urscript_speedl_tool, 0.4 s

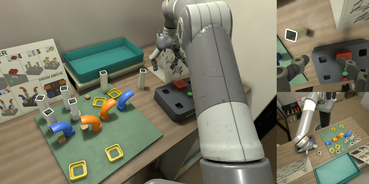R 175 524 760, 3 100 -6, 96 -2 26, 68, tips 0 -46 176, 30 122 160, 0 45 178, -30 121 160. Camera 706, 5 69 73, 100 -8 0

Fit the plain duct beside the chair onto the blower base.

speedl(in_tool([0.090, -0.182, -0.007, 0.05, 0.13, 0.53]), a=5)
rq_move(140)
set_thumb([0.000, 0.000, 0.000])
set_index([0.000, 0.000, 0.000])
set_middle([0.000, 0.000, 0.000])
set_ring([0.000, 0.000, 0.000])
